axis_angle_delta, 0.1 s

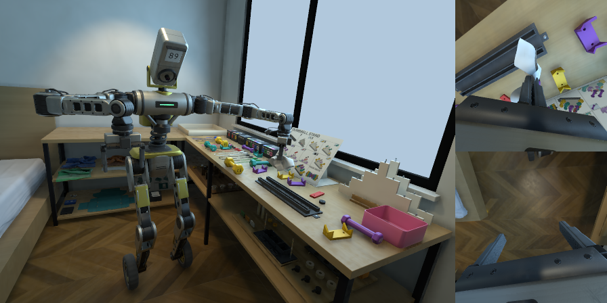R 421 -270 183, 0 0 -100, 0 100 0, 110. L 479 490 152, 0 0 -100, -62 78 0, 3. Base. Camera 1262 -419 471, -79 56 -25, 56 82 8

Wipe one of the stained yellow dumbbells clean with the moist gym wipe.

right position: 0.0 0.1 0.0; rotation: -0.16 -0.98 0.10 0.1
left position: 0.0 0.0 0.0; rotation: -0.01 -0.01 1.00 0.5; gripper: 0.5
base: 0.0 0.0 5.7
